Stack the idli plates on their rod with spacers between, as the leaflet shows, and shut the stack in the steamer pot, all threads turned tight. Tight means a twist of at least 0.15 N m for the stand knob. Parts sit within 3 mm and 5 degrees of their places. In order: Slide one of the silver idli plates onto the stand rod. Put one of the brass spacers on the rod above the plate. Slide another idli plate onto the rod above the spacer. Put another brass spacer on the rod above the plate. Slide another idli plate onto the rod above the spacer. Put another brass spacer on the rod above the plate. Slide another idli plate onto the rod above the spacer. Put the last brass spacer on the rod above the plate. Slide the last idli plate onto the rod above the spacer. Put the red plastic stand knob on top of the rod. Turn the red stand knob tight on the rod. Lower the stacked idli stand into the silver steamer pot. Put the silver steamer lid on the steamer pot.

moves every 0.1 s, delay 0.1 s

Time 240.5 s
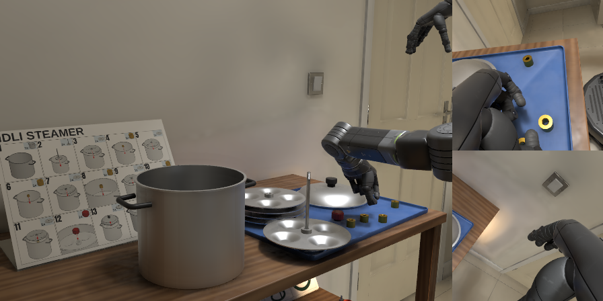C510 R648487593500600500435500576096t515488623i521606624m504606625r487607622l472604602e720479613 L598589535531594485458500409020t516478607i517429607m507456574r490459566l479461560e608538455

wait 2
L504502499
L507507498
L510515496
L511519495
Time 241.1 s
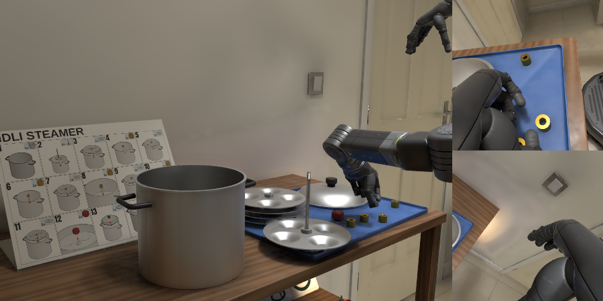C510 R648487593500600500435500576096t515488623i521606624m504606625r487607622l472604602e720479613 L600591535531594485458500409020t516478607i517429607m507456574r490459566l479461560e608538455

L510519495
L507516497
L504513499
L503510500
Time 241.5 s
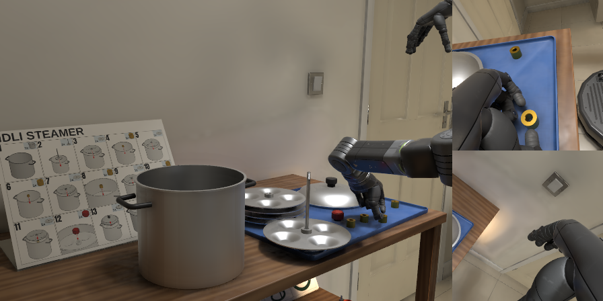C510 R648487593500600500435500576096t515488623i521606624m504606625r487607622l472604602e720479613 L603598533531594485458500409020t516478607i517429607m507456574r490459566l479461560e609540453

L502505500
hold
hold
Lt500497499i500503500
Lt501492499i501508500
